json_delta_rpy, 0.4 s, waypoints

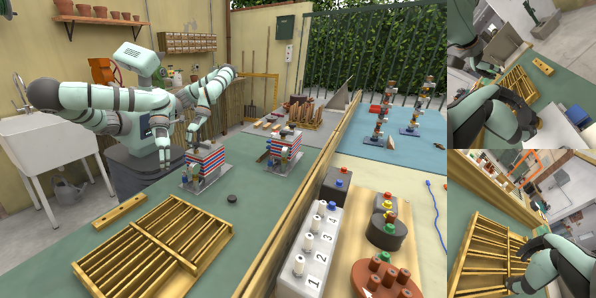R 495 -263 206, -6 -14 -99, 77 -64 4, 38, tips 12 14 104, 20 64 105, 5 65 105. L 450 -65 186, 0 0 -100, -11 99 0, 29, tips 13 -19 104, 21 -60 105, 6 -60 105. Base. Camera 989 -634 537, -52 74 -44, 83 56 -3

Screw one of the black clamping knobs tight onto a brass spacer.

{"right": {"position": {"x": -0.1, "y": -0.2, "z": 0.0}, "thumb": {"thumb_x": 0.1, "thumb_y": 0.0, "thumb_z": 0.0}, "index": {"index_x": 0.5, "index_y": 0.6, "index_z": 0.0}, "middle": {"middle_x": -0.4, "middle_y": -0.6, "middle_z": 0.0}}, "left": {"position": {"x": -0.4, "y": 0.1, "z": -1.6}, "grip": 0.16, "thumb": {"thumb_x": 1.4, "thumb_y": -18.2, "thumb_z": -4.8}, "index": {"index_x": -1.4, "index_y": 9.5, "index_z": -2.1}, "middle": {"middle_x": -0.3, "middle_y": 9.1, "middle_z": -3.0}}}
